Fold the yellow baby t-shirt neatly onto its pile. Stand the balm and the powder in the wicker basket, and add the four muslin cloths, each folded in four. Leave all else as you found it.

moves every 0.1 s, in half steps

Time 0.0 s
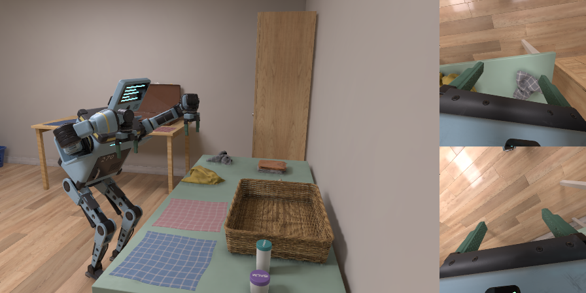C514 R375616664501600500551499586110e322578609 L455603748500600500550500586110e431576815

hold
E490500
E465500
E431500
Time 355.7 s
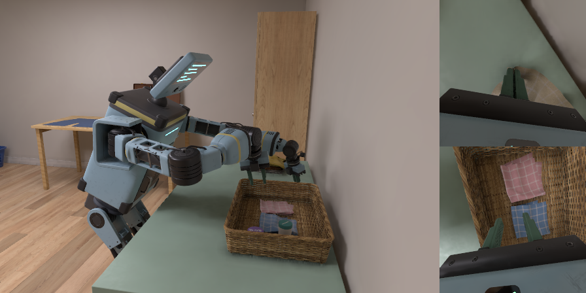C514 R539609549523594527597480487040e473570478 L603649644526596513547500412002e516583658

L498502500
L498500500
hold
hold
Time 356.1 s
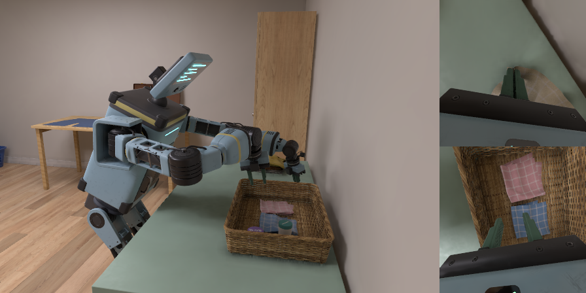C514 R539609549523594527597480487040e473570478 L603649644526596513547500412002e516583658

hold
R500496500504500501503 L500490500
R500490500509500502504 L498478500
R500488500511500502500 L496468499
R500488500511500502500 L493466497
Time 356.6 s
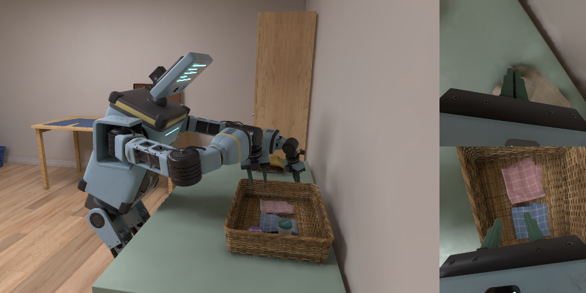C514 R539607549522592532597482486044e472570477 L603645644526596514547500412002e516581661

R500490500511500502500 L492462500
R500490502511502502503 L492460500
R499490504515502501500 L489454498495494497500
R497490507520500500500 L487448496491486496500
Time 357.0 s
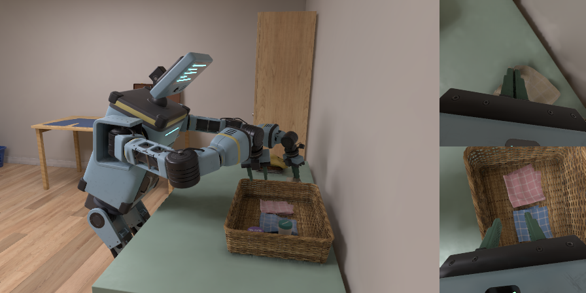C514 R539605549521589540597484484047e471571476 L601636644527595513548498412002e516577668

R498490509523500502500 L483440495489482494500
R498490509523500502504 L478434494489482494500
R496490511525502501500 L475428497489482494500e489466549
R496490511525502501500 L473426497487482495500
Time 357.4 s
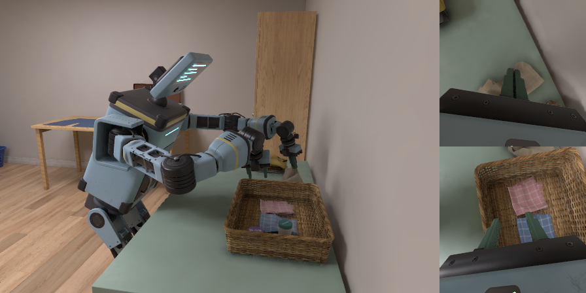C514 R538603551520581554597488481051e468575473 L596622643530595509559489420002e515572678

R496490511523500502500 L471422496487482495500
R496494513523500502504 L468424494489482494500
R498494513524502499500 L468426494489482494500
R496496511522500500500 L469430496489484494500
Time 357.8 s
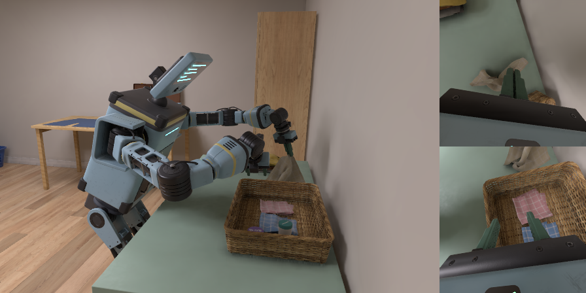C514 R538601553520571568597492479055e465580472 L590605642534594505568479430002e512566687

R496494511520500500500 L467434496489484496500
R498496511520498500500 L466436495487482498500
R498496511520498498500 L464438493488482500500e489472518
R498498511518498498503 L462438493487482498500
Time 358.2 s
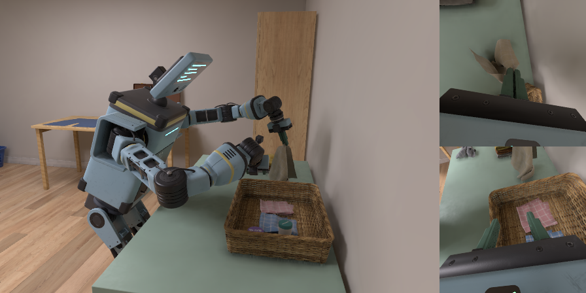C514 R537600556520560578598495479055e463585471 L582591641536593501576471442002e510561692

R498496511518498498500 L460438494487482498500
R498496513518498498500 L458438492488482500500
R498496513518498498500 L458440492488482500500
R500498510518498498500 L456440493487484498500
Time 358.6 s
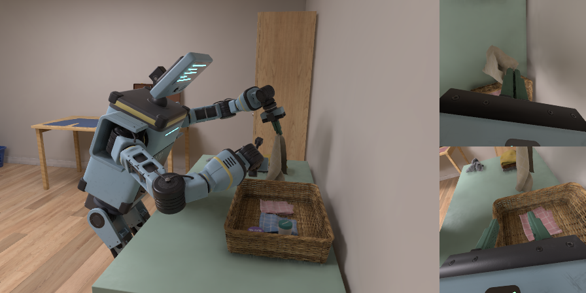C514 R537599558519549585598497479058e462590471 L573578639538593498583465455002e508556695

R500498510518498498500 L454442493489484498500
R498496511518500498500 L451442491489482498500
R498496511518500498500 L449442492487482498500
R498498511518498498503 L447442492488482500500e490472510
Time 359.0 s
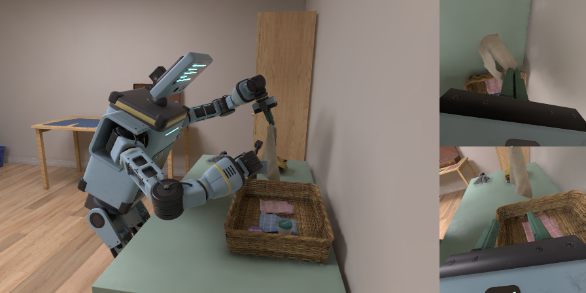C514 R536598560519537591598498480058e460595472 L563565637540591494587460470002e506552697

R498498513518498500500 L447444490488482500500e484456509
R498498513518498498500 L449450490490484500500e482458512
R499498506 L468470494494490499500
R500500502504500499500 L490490500
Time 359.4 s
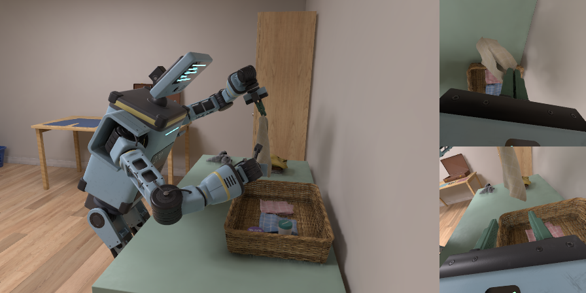C514 R536598562518526595598500481061e459600474 L553555635542591493589458482002e503545699

hold
L502500500
hold
hold
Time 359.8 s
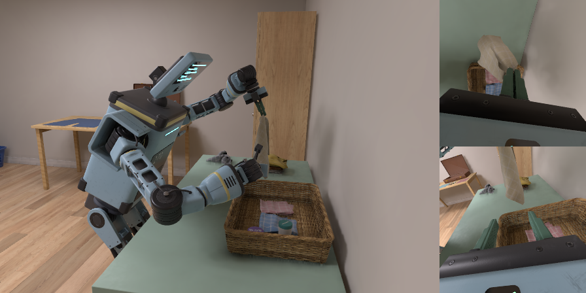C514 R536598562519526595598500481061e459600474 L553555635541591492589458482002e503545699

hold
hold
hold
hold
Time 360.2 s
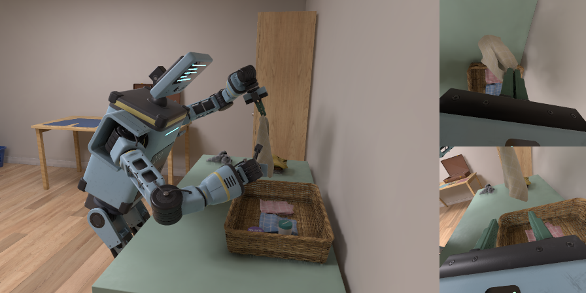C514 R536598562519526595598500481061e459600474 L553555635541591493589458482002e503545699

hold
hold
hold
hold
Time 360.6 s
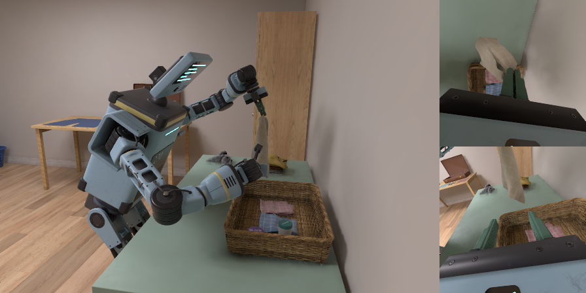C514 R536598562519526595598500481061e459600474 L553555635541591493589458482002e503545699

hold
hold
hold
hold
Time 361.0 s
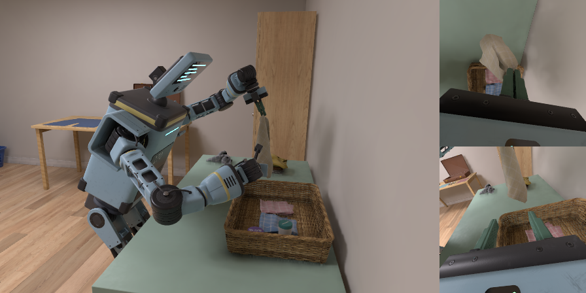C514 R536598562519526595598500481061e459600474 L553555635541591493589458482002e503545699

hold
hold
hold
hold
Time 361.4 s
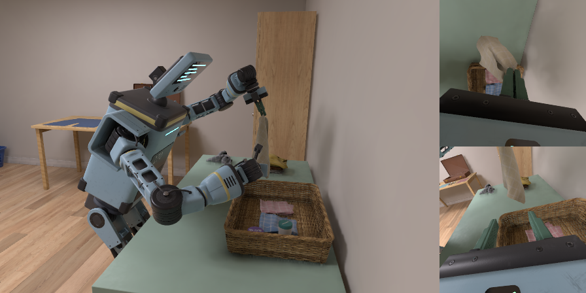C514 R536598562519526595598500481061e459600474 L553555635541591493589458482002e503545699

hold
hold
hold
hold
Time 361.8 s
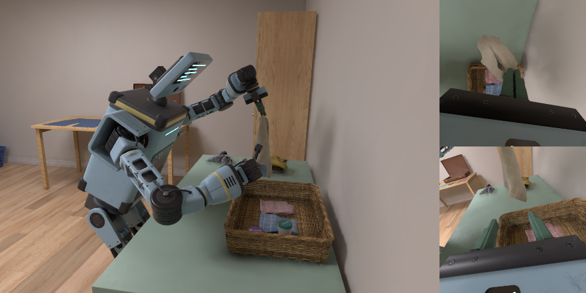C514 R536598562519526595598500481061e459600474 L553555635541591493589458482002e503545699

hold
hold
hold
hold
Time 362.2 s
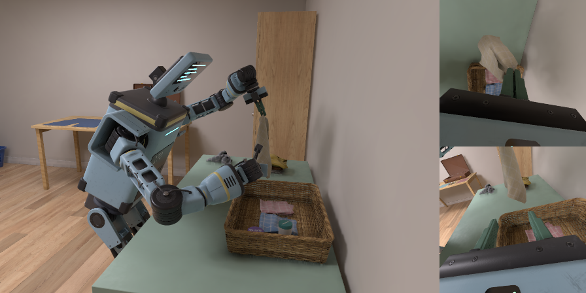C514 R536598562519526595598500481061e459600474 L553555635541591493589458482002e503545699

hold
hold
hold
hold
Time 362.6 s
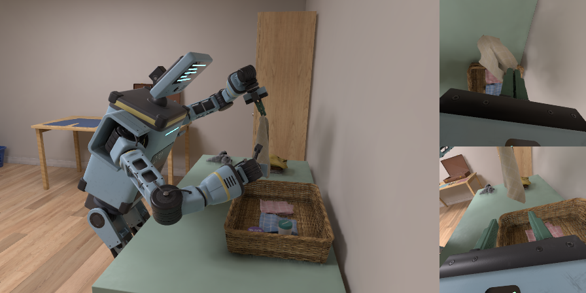C514 R536598562519526595598500481061e459600474 L553555635541591493589458482002e503545699

hold
hold
hold
hold
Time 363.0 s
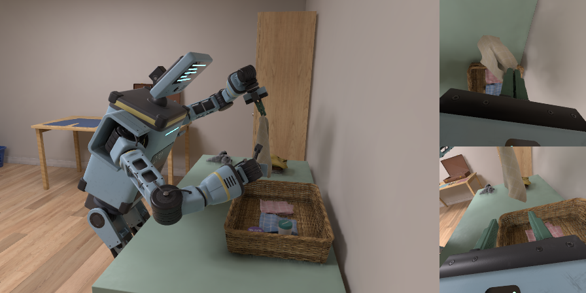C514 R536598562519526595598500481061e459600474 L553555635541591493589458482002e503545699

hold
hold
hold
hold
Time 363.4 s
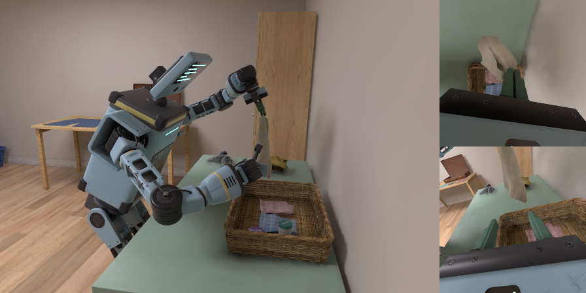C514 R536598562519526595598500481061e459600474 L553555635541591493589458482002e503545699

hold
hold
hold
hold
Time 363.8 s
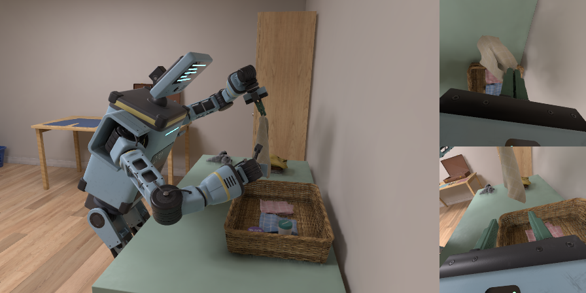C514 R536598562519526595598500481061e459600474 L553555635541591493589458482002e503545699

hold
hold
hold
hold
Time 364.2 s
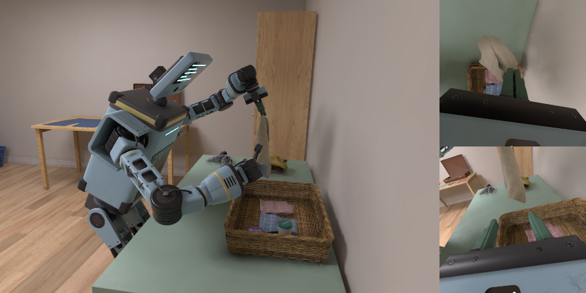C514 R536598562519526595598500481061e459600474 L553555635541591493589458482002e503545699

hold
hold
hold
hold
hold
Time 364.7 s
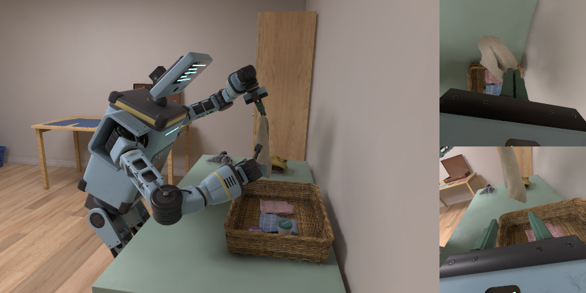C514 R536598562519526595598500481061e459600474 L553555635541591493589458482002e503545699

hold
hold
hold
hold
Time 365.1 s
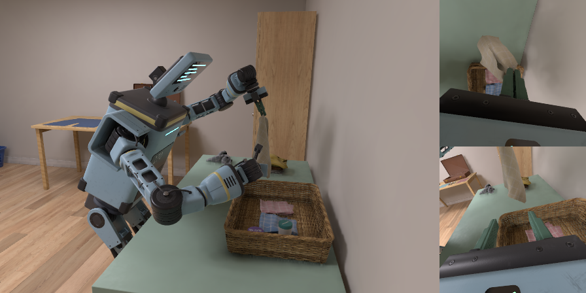C514 R536598562519526595598500481061e459600474 L553555635541591493589458482002e503545699

hold
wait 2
B494502500
B482505500
B467508500
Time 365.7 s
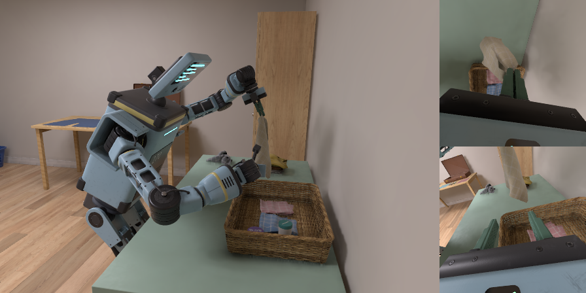C514 R533599564518526595598500481061e456600476 L550556637541591493589459482002e500545700

L489496506498500498500 B455511500
B446513501
B442515501
B441515501
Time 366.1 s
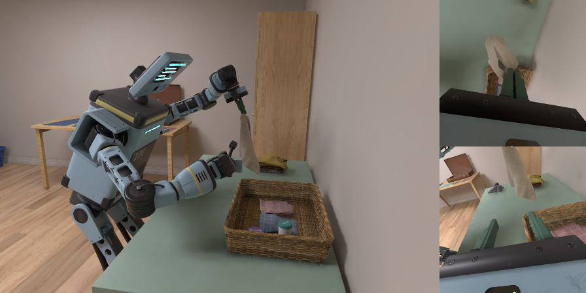C514 R510598575518526595598500481061e436600485 L527555648541591492589458483002e479545710

B443515500
B449513500
L502500498 B459510500
B472507500
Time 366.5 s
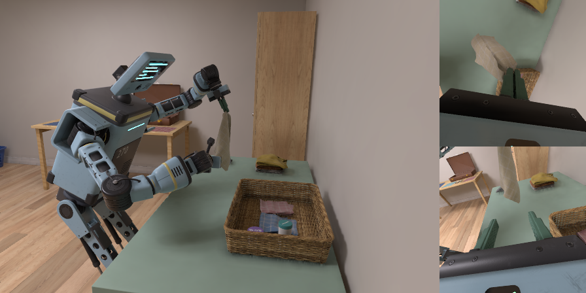C514 R490597584519526595598499481061e416600495 L507555658542590492589457483002e459545720

B486504500
hold
hold
hold
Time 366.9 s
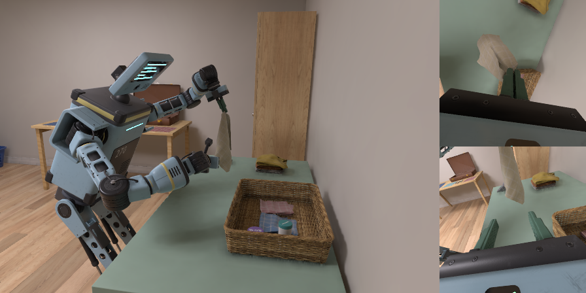C514 R490598584518526595598500481061e412600497 L507556658541591492589458483002e456545722

hold
hold
hold
hold
